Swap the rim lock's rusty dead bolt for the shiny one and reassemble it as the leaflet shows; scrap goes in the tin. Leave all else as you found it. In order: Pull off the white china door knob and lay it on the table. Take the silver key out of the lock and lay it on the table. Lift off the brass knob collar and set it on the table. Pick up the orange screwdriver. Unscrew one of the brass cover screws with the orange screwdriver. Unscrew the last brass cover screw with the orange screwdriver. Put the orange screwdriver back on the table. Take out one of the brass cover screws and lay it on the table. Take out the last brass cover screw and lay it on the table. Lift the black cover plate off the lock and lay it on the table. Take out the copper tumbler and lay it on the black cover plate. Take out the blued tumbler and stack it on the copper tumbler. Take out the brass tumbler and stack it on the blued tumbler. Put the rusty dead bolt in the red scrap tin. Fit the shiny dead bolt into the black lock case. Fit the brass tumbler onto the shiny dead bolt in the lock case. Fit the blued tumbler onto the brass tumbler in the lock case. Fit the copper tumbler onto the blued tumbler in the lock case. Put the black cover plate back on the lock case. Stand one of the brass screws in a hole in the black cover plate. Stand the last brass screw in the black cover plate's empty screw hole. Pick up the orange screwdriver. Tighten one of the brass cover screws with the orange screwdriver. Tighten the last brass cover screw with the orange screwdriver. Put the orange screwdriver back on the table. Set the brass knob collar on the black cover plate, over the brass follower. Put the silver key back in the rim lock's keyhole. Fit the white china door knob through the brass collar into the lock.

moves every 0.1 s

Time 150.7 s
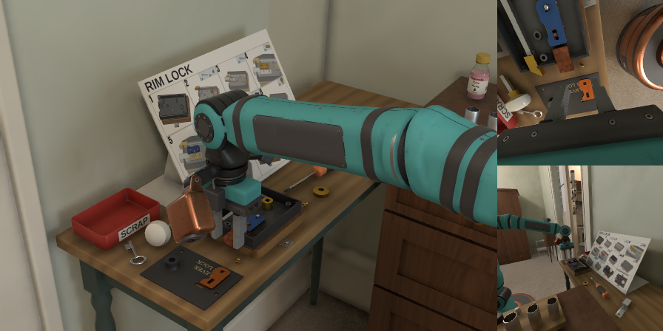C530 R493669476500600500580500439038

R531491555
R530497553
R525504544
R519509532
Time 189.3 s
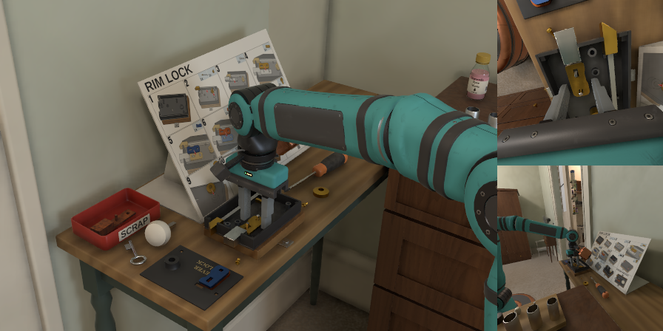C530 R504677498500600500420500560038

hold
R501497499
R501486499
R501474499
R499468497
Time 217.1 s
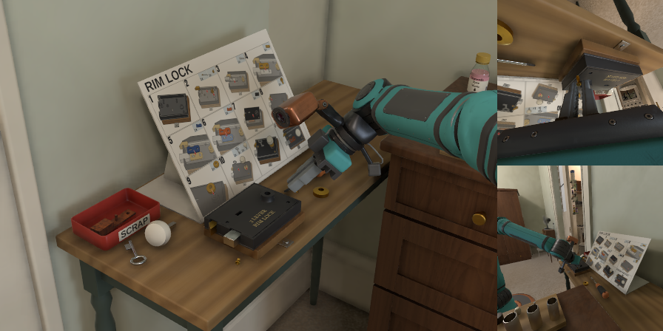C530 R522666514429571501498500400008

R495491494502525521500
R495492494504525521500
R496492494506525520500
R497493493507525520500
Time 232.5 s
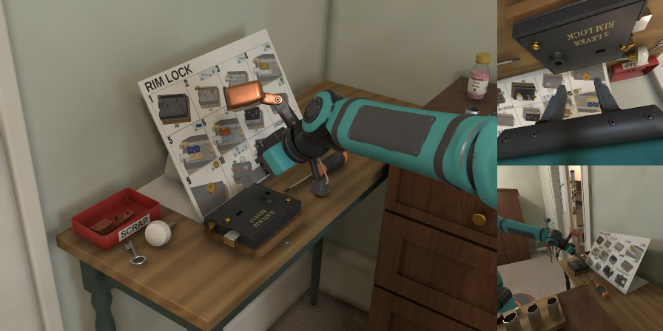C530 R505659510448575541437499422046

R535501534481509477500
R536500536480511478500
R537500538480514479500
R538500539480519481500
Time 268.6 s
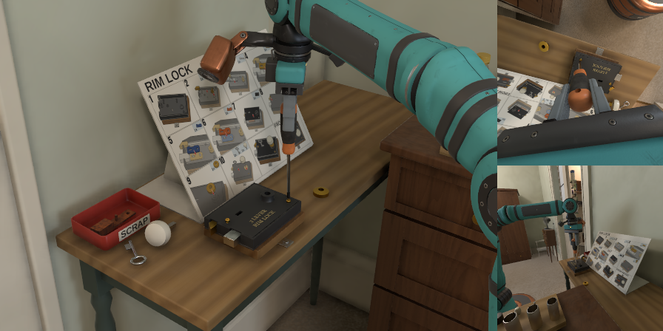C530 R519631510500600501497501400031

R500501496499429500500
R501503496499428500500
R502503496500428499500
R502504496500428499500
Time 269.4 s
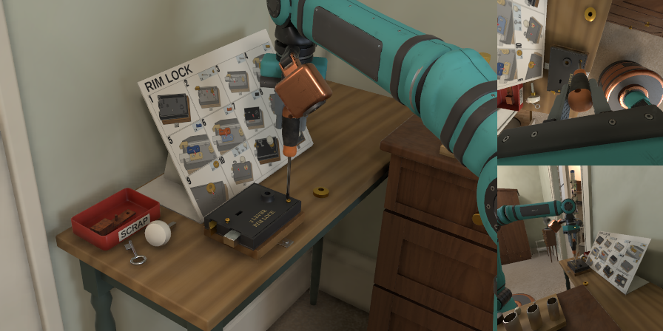C530 R520631508500600501598501481031

R498504501499558500500
R498504501499569500500
R499504502499572500500
R500504502499573500500
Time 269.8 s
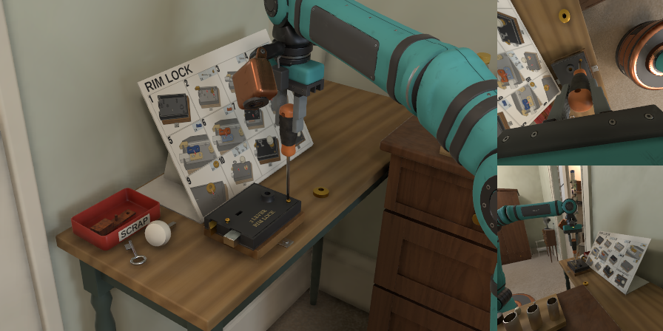C530 R519631509500600500564500423031

R501504502500573500500
R501504502500573500500
R502502502501573500500
R502502502501573500500
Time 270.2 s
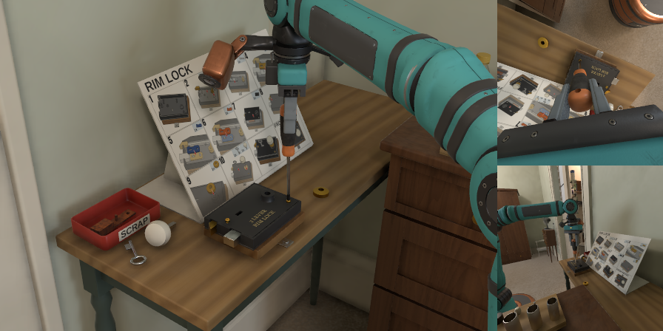C530 R519632510500600500488500401031

R503502502500573500500
R503502502500573500500
R504501501500573500500
R504501500500573500500
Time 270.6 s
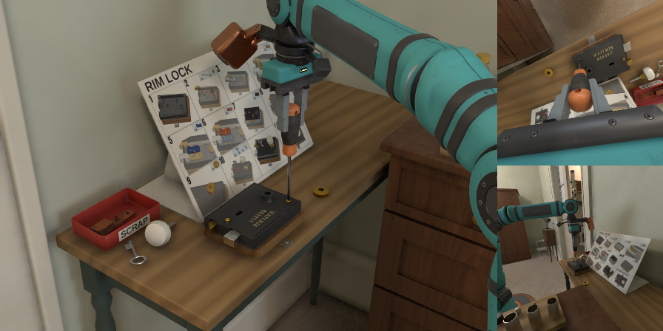C530 R520632510499600500419499441031

R504501499500573499500
R503501498500573499500
R503501498500573499500
R503501497500573500500
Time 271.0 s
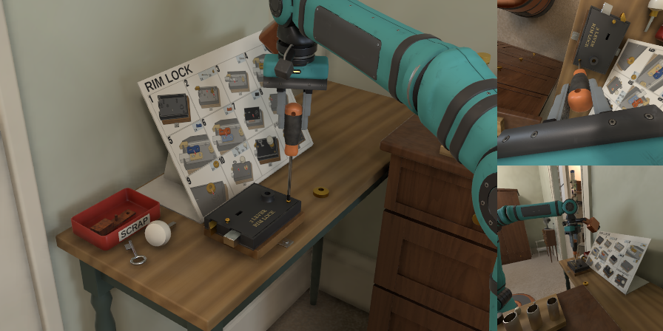C530 R521632510500600500402500519031

R503501497500573500500
R502501497500573500500
R501501496499573500500
R501501496499573500500
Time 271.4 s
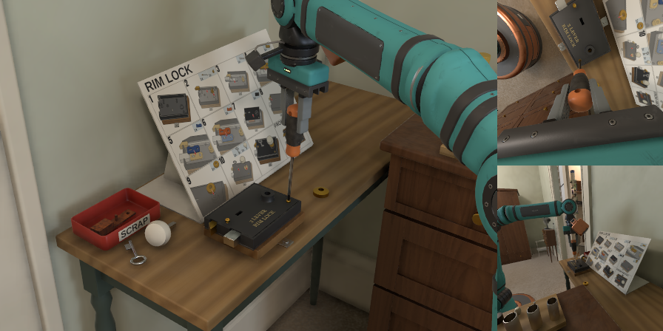C530 R522632510500600500446500584031

R500501496500573500500
R500501496500566500500
R499501497500546500500
hold
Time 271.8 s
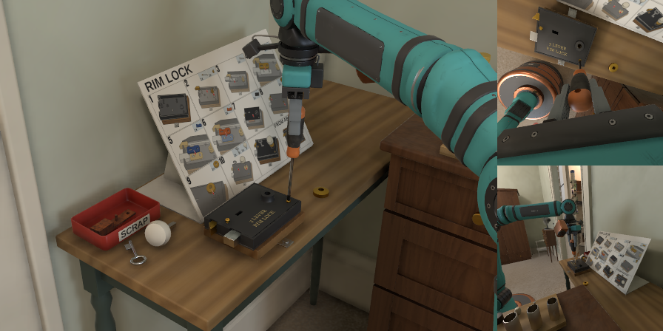C530 R522632508500600501516499599031

R500501499
hold
hold
R500498498500524501500
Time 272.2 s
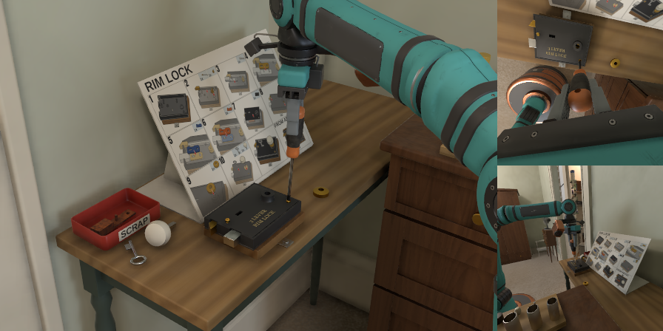C530 R522632508500600500524500597031

R499495498500543501500
R500494498500527501500
R501493499500489501500
R502495500500454501500
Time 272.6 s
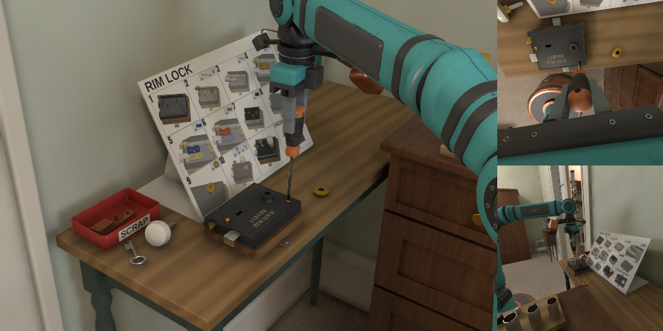C530 R521631508500600500547500588031

R502497502500437500500
R501498503501432500500
R501498503501430500500
R500498502501430500500
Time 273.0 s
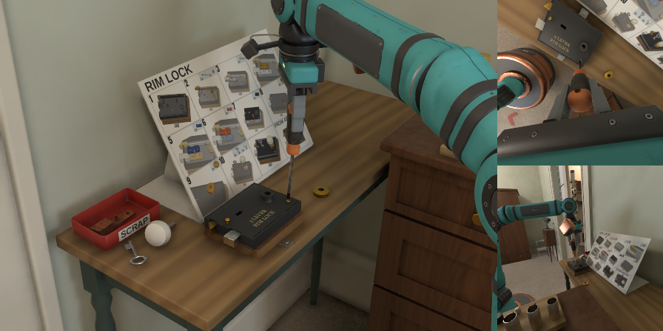C530 R522631509500600500476500597031

R500499502501429500500
R499499502501429500500
R498499501500428500500
R498499501500427500500
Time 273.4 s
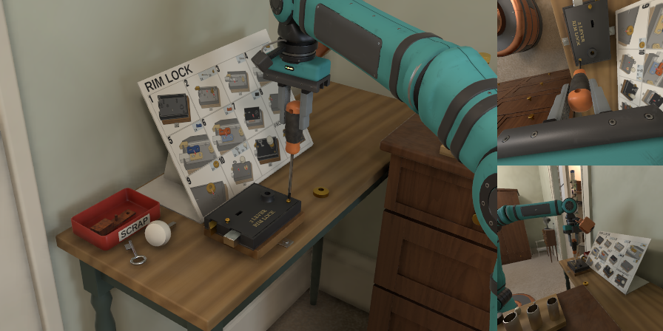C530 R521631510500600500413500550031

R497499500500426501500
R497499500500426501500
R497501499500426501500
R497502499500426500500
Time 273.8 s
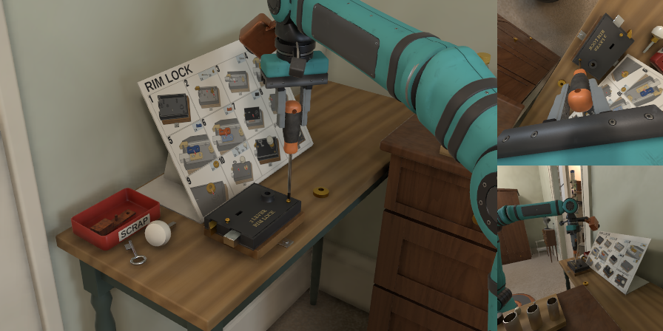C530 R520631510500600500405500469031

R498504498500426500500
R498503497500426500500
R498502497500426500500
R499502498500443500500
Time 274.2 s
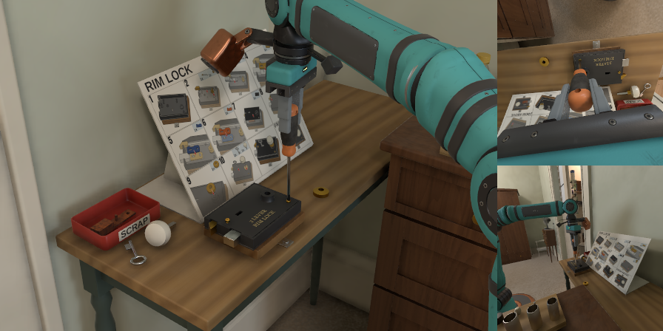C530 R519632510500600500460500408031

R500501500500486500500
R501501501500529500500
R502501502500559500500
R503501501500570500500
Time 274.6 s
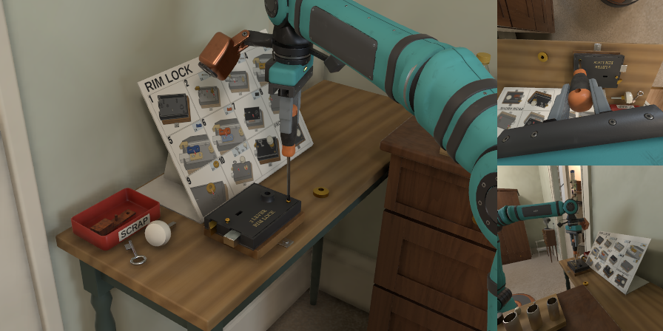C530 R519632510500600499454499411031

R504501501501574500500
R504501500501575500500
R504501499500576500500
R504501499500576499500
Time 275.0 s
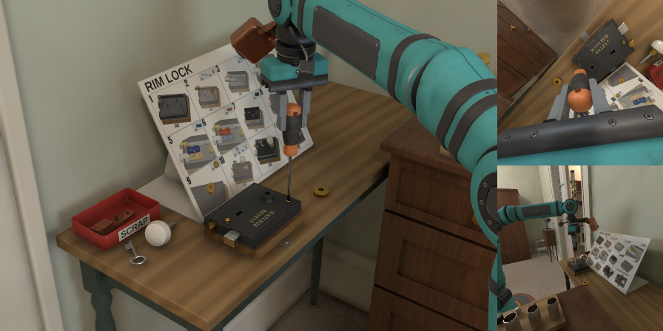C530 R521632510499600500403499474031

R503501498500576499500
R503501497500575499500
R503501497500574500500
R502501496500573500500
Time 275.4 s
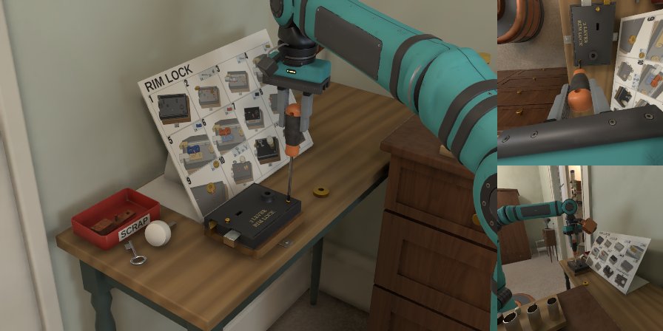C530 R522632510500600500416499554031

R501501496500572500500
R501501496500572500500
R500501496499572500500
R500501496499569500500
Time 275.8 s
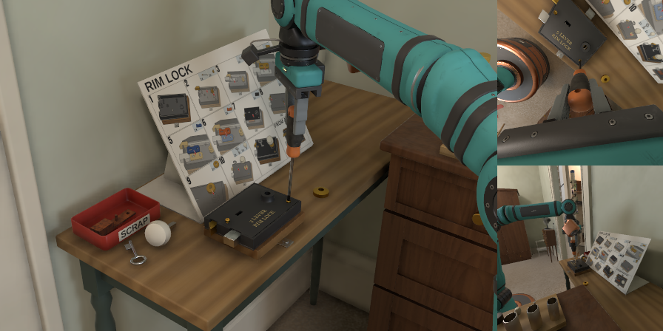C530 R522632509500600501480499598031

R499501497499550500500
R500501498500528500500
hold
hold
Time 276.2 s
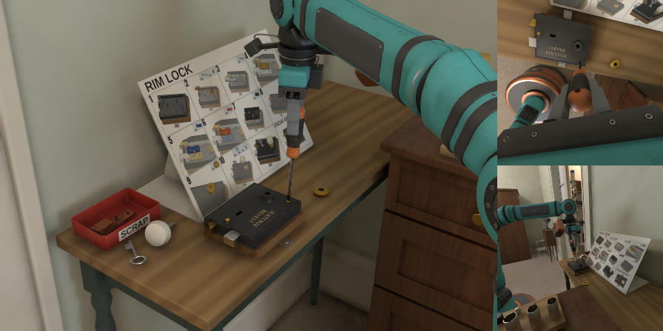C530 R522632509500600500523500597031

hold
hold
R500501498500519500500
R499501497500536500500
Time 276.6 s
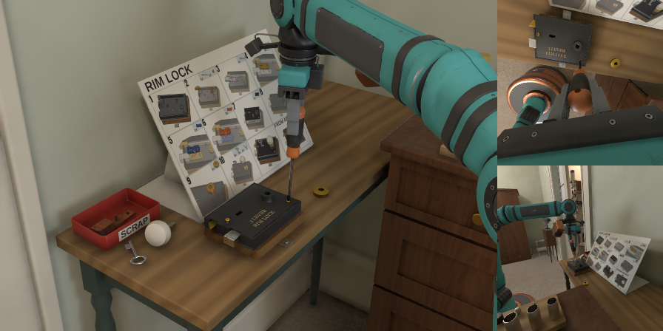C530 R522632508500600500527500596031

R499501497500549500500
R498501498500549501500
R499501498500537501500
hold
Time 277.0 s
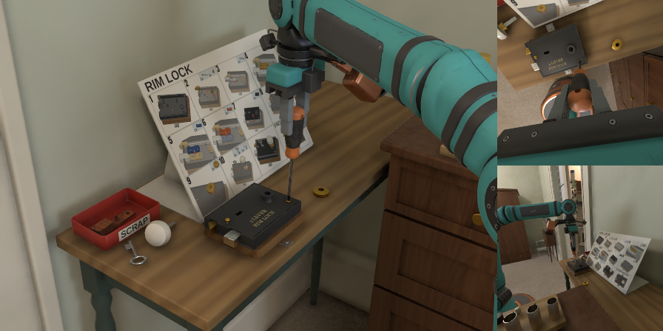C530 R521632508500600500570500571031

hold
hold
hold
hold
R500497499500492500500
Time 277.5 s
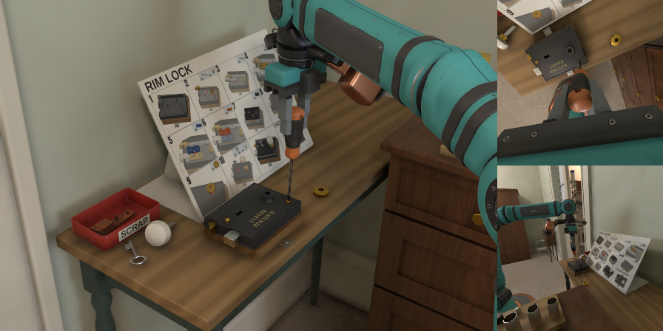C530 R521632508500600500575500566031

R501494500500481500500
R502493500500462500500
R503494501500447501500
R503496501500436501500
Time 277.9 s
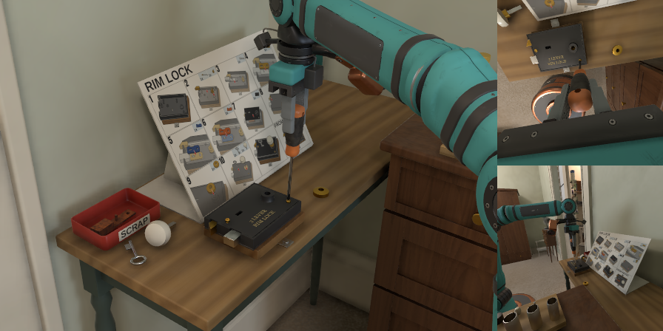C530 R521631508500600500555500583031

R502498502501431500500
R501499502501429500500
R500501502501428500500
R500502502501428500500
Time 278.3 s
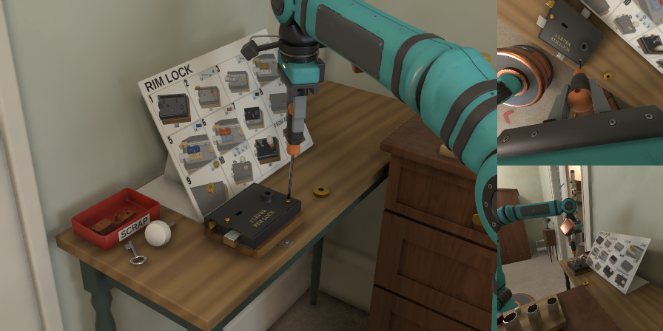C530 R522631509500600500471500596031

R499504502501428500500
R499503502500428500500
R498502502500428500500
R499501501500436500500
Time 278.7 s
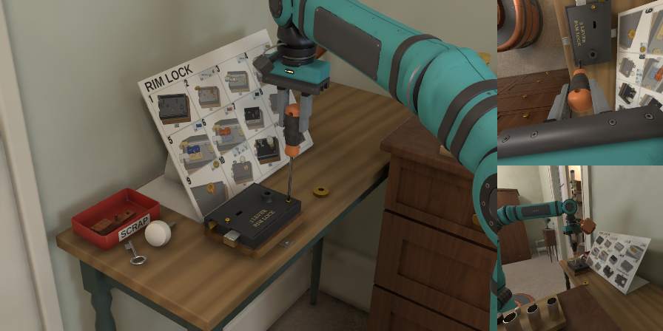C530 R521632510500600500415500553031

R500501500500473500500
R502501499500517500500
R503501498500551500500
R503501497500566500500
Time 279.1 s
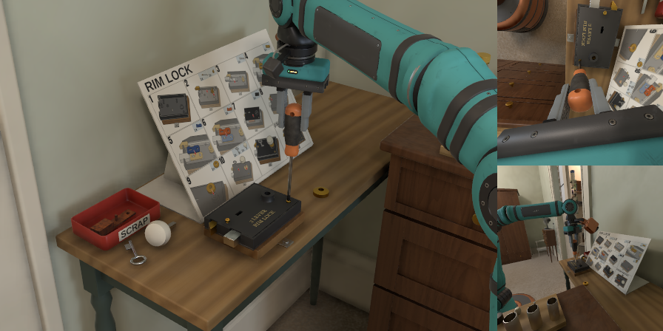C530 R521632510500600500405500532031

R502501496500571500500
R501501496500573500500
R501501496500573500500
R500501496500573500500
